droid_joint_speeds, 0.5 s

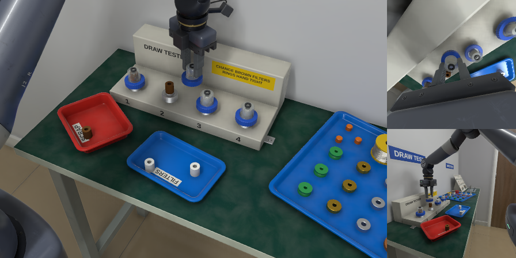R joints 3 60 53 0 67 -168, 659 -32 118, 0 0 -100, -27 -96 0, 30. Torso joints 537. Base. Camera -19 -460 722, 60 37 -71, 53 -85 0

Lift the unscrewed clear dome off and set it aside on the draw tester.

[0.00, 0.14, 0.02, 0.00, -0.16, 0.00, 0.75, 0.000, 0.000, 0.000, 0.000]
